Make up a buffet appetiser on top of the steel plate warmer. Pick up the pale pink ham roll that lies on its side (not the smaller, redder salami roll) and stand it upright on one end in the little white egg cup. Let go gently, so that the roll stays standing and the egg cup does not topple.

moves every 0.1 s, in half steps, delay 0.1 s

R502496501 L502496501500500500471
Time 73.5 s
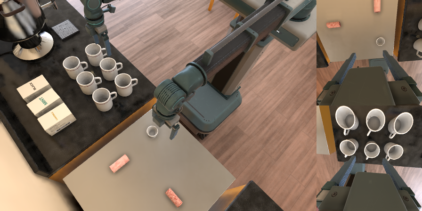C563 R453683413500600500433500574080e474620428 L518683322501600500434501575080e537620338

R517496510 L490496497495500504500
R541496525 L475494488490500513500
R566496542 L458492481484500521500
R586496556 L444486473478500527500
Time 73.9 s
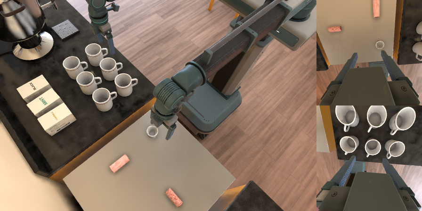C563 R458683416500600500433500574080e478620430 L514683320495600495434500575063e536620338

R596496562 L434480470474502529500
R598496563 L433474469474502529500
R596496562 L433470469474500529500
R596496562 L433464469474500529500
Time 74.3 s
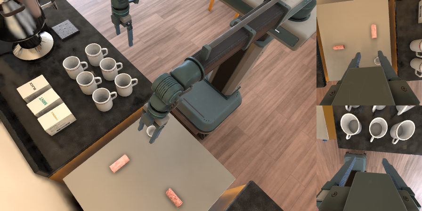C563 R478683429500600500433500574080e497620442 L500680313475594478435500576051e535620342

R596496562 L434458470474502529500
R598496563 L435452468473502531500
R590496556 L441450471476500530500
R581496551 L447450477478500527500
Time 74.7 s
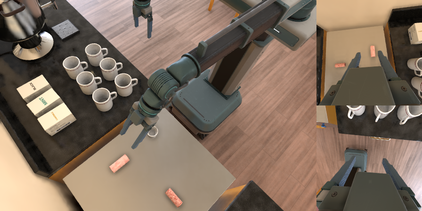C563 R499683443500600500433500574080e518620455 L486671306456581462435500576051e533620345

R564498541 L458458481484500521500
R550498533 L467466486487500515500
R530498520 L480476491492500509500
R514498508 L492486498495502504500
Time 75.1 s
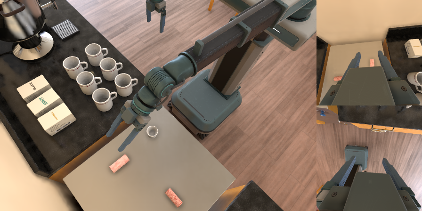C563 R511683451500600500433500574080e532620464 L476664302445569453435500576051e531620346

hold
L504496500500500500500
hold
hold
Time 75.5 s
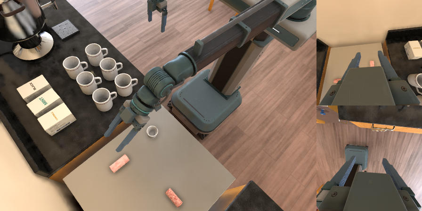C563 R512683451500600500433500574080e533620465 L476663302444568453436500576051e531620346

hold
R503498502
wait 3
R502500501 L502498501
R503506502e500510500 L501506503e500510500
R503516502e500518500 L501514503e500518500
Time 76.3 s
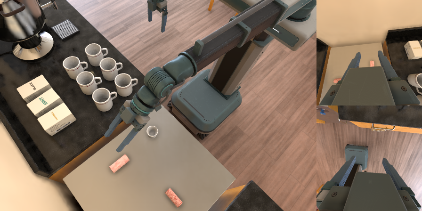C563 R512683451500600500433500574080e533620465 L476664302444568453435500576051e531620346

R502526501e500528500 L502524501e500528500
R502536501e498538499 L502534501e500538500
R502544501e500544500 L502542501e498544499
R502550501e500544500 L503548502e498544496
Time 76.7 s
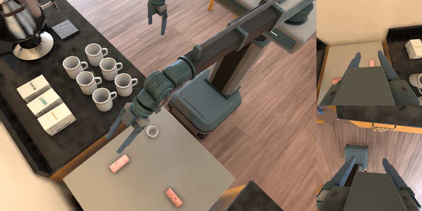C563 R512689451500600500433500574080e533626465 L476669302444568453435500576051e531626346

R501554503e500546500 L503554502e496546495
R502554501e500544500 L502550501e496544495
R502556501e500544500 L502548501e497544498
R502554501e500544500 L502546501e498544499
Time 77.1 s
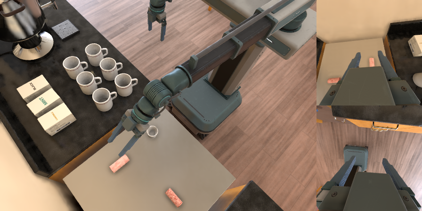C563 R512699451500600500433500574080e533636465 L476680302445569453436500576051e530636346

R502556501e500544500 L502550501e497544498
R502556501e500544500 L502548501e497544498
R502556501e500544500 L502548501e498544499
R502556501e500544500 L502548501e500544500
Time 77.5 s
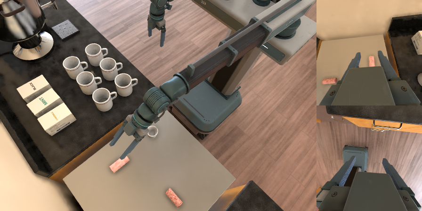C563 R512709451500600500433500574080e533646465 L476690302445570454435500576051e530646345

R502556501e500544500 L502546501e498544499
R502556501e500544500 L502546501e500544500
R502554501e500544500 L503546502e500544500
R502556501e500544500 L502548501e498544499
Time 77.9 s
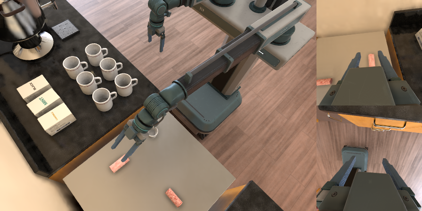C563 R512718451500600500433500574080e533656465 L476699302445570454435500576051e530656345

R502556501e500544500 L502548501e498544499
R502556501e500544500 L502548501e498544499
R502556501e500544500 L502546501e500544500
R502554501e500544500 L502546501e500544500
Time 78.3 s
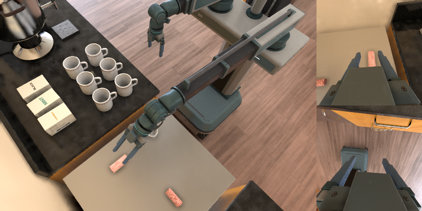C563 R512729451500600500433500574080e533666465 L476710302445570454435500576051e530666345

R502556501e500544500 L502548501e498544499
R502554501e500544500 L502548501e498544499
R502554501e500544500 L502546501e500544500
R502548501e500544500 L502540501e503544502
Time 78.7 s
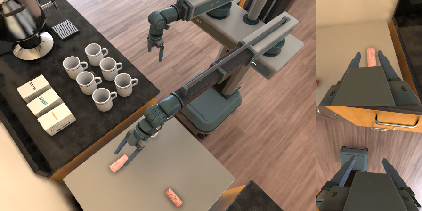C563 R512739451500600500433500574080e533676465 L476720302445570454435500576051e530676345

R502538501e500542500 L502530501e505542503
R502526501e500528500 L502520501e503528502
R502510501e500514500 L502508501e502514501
hold
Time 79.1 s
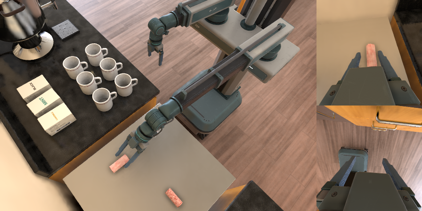C563 R512747451500600500433500574080e533685465 L476728302444568453436500576051e531685346

hold
L498512503507500492497
L495528504513500485500
L494534503517502482500
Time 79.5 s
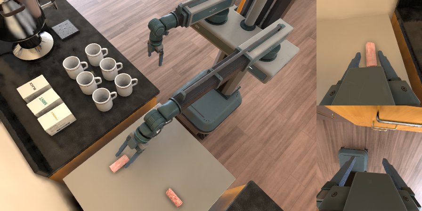C563 R512748451500600500433500574080e533685465 L476730302447572455435500576051e530685345

L496534502518502480500
L497526501514500483497
L499518502510500487500
L502506501506500494497
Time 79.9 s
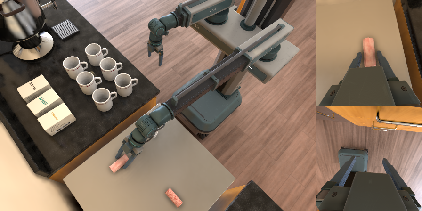C563 R512748451500600500433500574080e533685465 L475737302456582463436500577046e522685340

L502500501
L502498501500500500497
L502496501
L502496501500500500497
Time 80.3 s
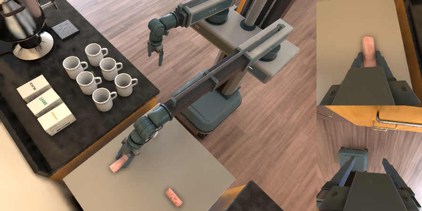C563 R512748451500600500433500574080e533685465 L475738302458584465436500577040e520685338

hold
L502496501500500500497
hold
L502496501500500500497
